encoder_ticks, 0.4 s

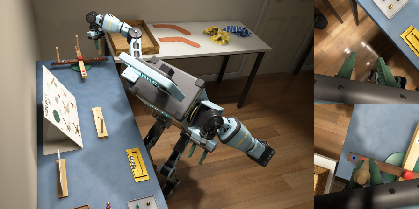R joints 101 146 -68 76 120 -115 -146, -15 -682 157, 2 30 -95, 100 -7 0, 13. L joints 159 77 -73 130 110 -109 56, 385 349 192, 34 0 -94, 0 -100 0, 44. Torso joints 226. Base. Camera 1159 577 1147, -65 -39 -65, -60 79 12
3195,3705,1273,2914,3415,737,385,13,3853,2928,1214,3522,3298,806,2681,44,226,0,0,2048

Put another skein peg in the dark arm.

3211,3695,1245,2870,3376,740,332,0,3853,2928,1214,3522,3298,806,2681,44,226,0,0,2048
